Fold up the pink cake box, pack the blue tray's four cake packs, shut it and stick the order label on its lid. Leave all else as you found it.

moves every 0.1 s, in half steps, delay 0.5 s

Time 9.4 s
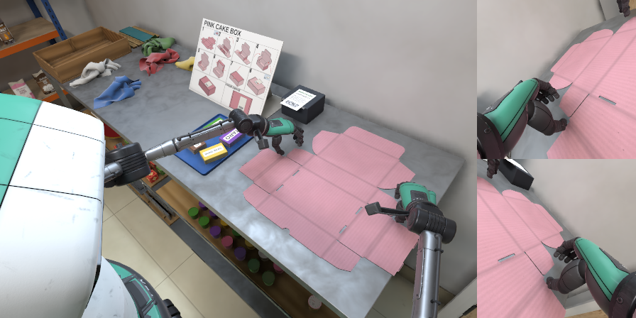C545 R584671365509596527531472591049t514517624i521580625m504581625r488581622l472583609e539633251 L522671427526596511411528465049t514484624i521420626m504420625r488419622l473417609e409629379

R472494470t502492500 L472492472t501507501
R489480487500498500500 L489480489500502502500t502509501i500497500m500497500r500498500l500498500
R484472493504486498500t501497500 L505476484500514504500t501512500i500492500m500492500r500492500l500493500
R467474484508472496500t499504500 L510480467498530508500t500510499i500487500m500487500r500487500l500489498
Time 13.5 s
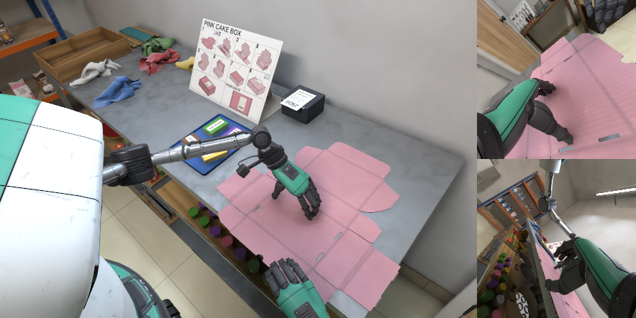C545 R504671319482563575448429547053t515513625i521580625m504581625r488581622l472583609e508640194 L520673372503600499422503563096t515513623i521394624m505395625r487393622l472395602e419628378

R504480502e514488495
R506474506e520486497 Lm497493501
R511466509496500502500t498501500 Lt500498501
R517458515492498506500 Lm497493501
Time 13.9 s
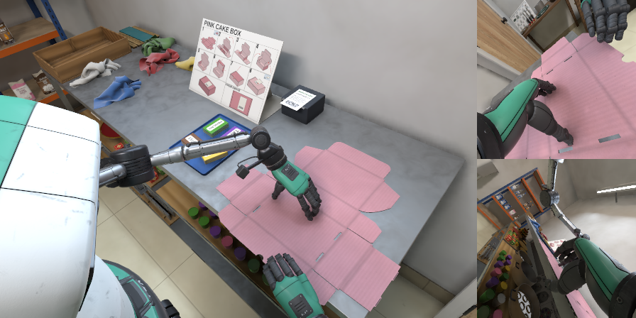C545 R505673325483563575448429548053t515513625i521580625m504581625r488581622l472583609e509644200 L520673372504600499422504563096t515514623i521394624m505395625r487393622l472395602e419628377

R523456523488496509500 Lt500498501
R530456530485496511500t496505499 Lm499493500
R536458536483496513500t494506499
R540466542483496515500t493507499 L498534500
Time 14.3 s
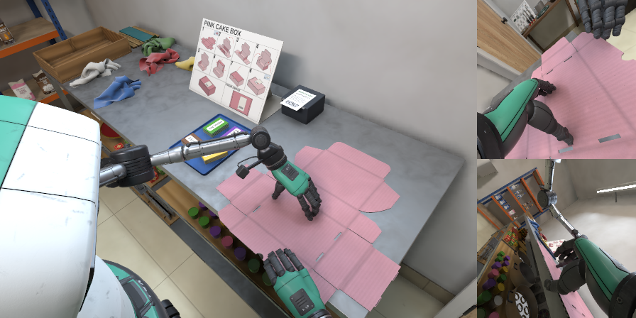C545 R505669325483564575448429548054t517512625i521580625m504581625r488581622l472583609e512642199 L520673372504600499422504563096t515513623i521394624m505395625r487393622l472395602e419628377

R545476546485494515500t493506499
R547488547485494515500t493506499
R547500547485496515500t494505500e530504562 Lm500493500
R545508546489498513500e521506557
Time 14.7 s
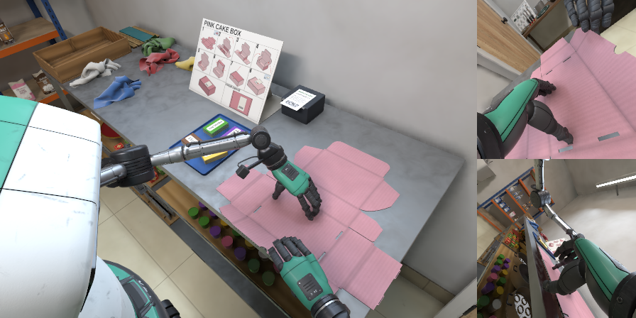C545 R510660330476570567453431554055t519511624i521580625m504581625r488581622l472583609e523637204 L520673373504600499422504563096t515512623i521394624m503394625r487393622l472395602e419628377

R538516540494498506500t494502500
R530520530498498502500t494501500 Lm500494500
R523520523t494500500
R508508504t494494500i500505500m500504500r500505500l500504501 Lm501494500
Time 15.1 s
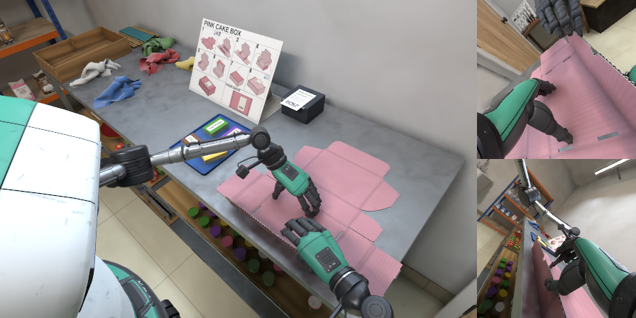C545 R516656336467573560457432560051t516515624i521580625m504581625r488581622l472583609e530637215 L520673373504600499422504563096t515512623i521394624m503393625r487393622l472395602e419628377

R487492475498500498500t494492500m500505500l501503501 Lm501494501
R479488447t495491499 Lt499500500
R486500429498500498500t497491499l500501500 Lt499500500
R498516424t499493499
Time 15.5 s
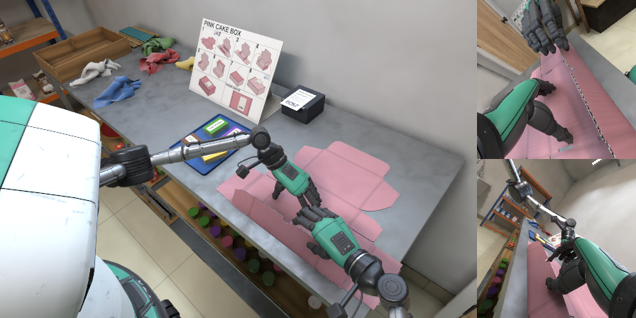C545 R522659343463574556459433562049t515516624i521580625m504581625r488581622l472583609e532639223 L520673373504600499422504562096t515512623i521394624m503393625r487393622l472395602e419628377

R504524426498500500500e488464433
R507522440496498500500t503500500e493466448
R506516462t504503501 Lm500494500
R503510482498498500500 Lt499500500
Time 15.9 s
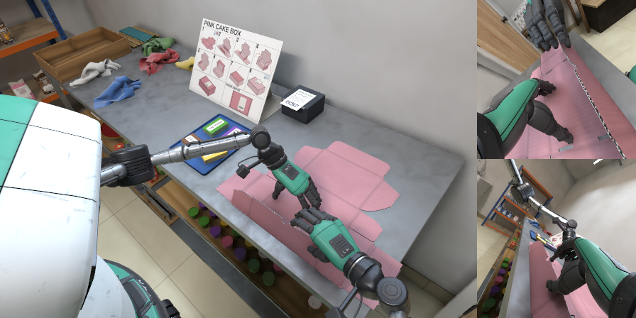C545 R519657336464575555459434563061t511510624i521585625m504585625r488586622l473587610e531635213 L520673373504600499422504562096t516512623i521394624m504393626r487393622l472395602e419628377

hold
Rt501501500
hold
Lt498501499
